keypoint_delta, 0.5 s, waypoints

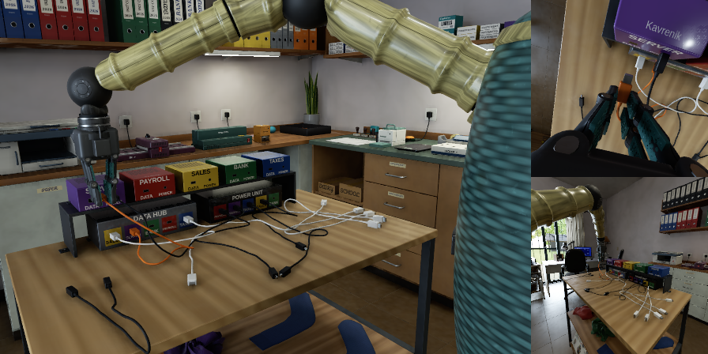R -365 231 862, -1 100 2, 80 -1 59, 17. Base. Camera 398, -1 23 97, 100 2 0

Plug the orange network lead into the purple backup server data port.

R475523527513500510486500490 B500500500
